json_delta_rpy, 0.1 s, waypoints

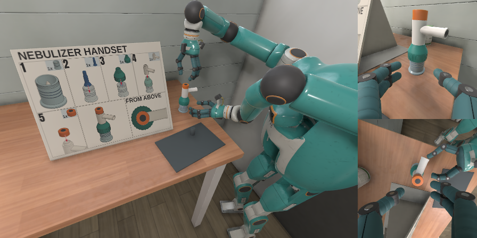R 485 -260 200, 4 6 -100, -63 78 2, 50, tips 0 -34 145, 12 33 147, -12 33 147. L 429 -218 50, 77 -59 -25, -60 -80 0, 63, tips 0 41 146, 12 -39 147, -12 -39 147. Base. Camera 606 421 520, -12 -75 -65, -99 10 7

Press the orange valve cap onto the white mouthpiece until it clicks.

{"right": {"position": {"x": -0.4, "y": -0.2, "z": 5.3}, "rotation": {"roll": -0.1, "pitch": 0.0, "yaw": 0.0}, "thumb": {"thumb_x": 0.0, "thumb_y": 0.4, "thumb_z": 0.1}, "index": {"index_x": 0.0, "index_y": 0.1, "index_z": -0.1}, "middle": {"middle_x": 0.0, "middle_y": 0.4, "middle_z": 0.0}}, "left": {"position": {"x": -16.5, "y": 12.6, "z": 10.4}, "rotation": {"roll": 0.2, "pitch": -0.1, "yaw": 0.0}, "thumb": {"thumb_x": 0.0, "thumb_y": -0.6, "thumb_z": 0.4}, "index": {"index_x": 0.0, "index_y": -0.4, "index_z": 0.0}, "middle": {"middle_x": 0.0, "middle_y": -1.0, "middle_z": -0.1}}, "base": {"forward": 0.0, "left": 0.1, "turn_left": 0.0}}
